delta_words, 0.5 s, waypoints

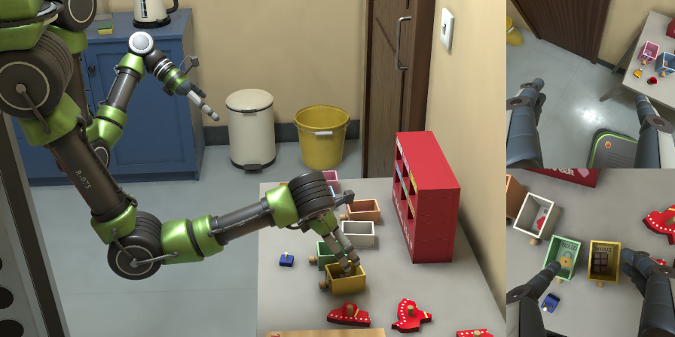R 135 840 1095, 40 91 13, 35 -1 -94, 87, tips 0 -53 146, 12 51 147, -12 52 147. L -173 719 1616, 60 77 23, 35 0 -94, 126, tips 0 75 145, 12 -74 147, -12 -74 147. Base. Camera 920, -3 50 87, 100 6 0

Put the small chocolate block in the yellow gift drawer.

R left 15 up 7 away 31 tipaway 8 cw 3 tipleft 28 open 39t500477500i500522499m500522499 L right 0 tipaway 0 B500500500
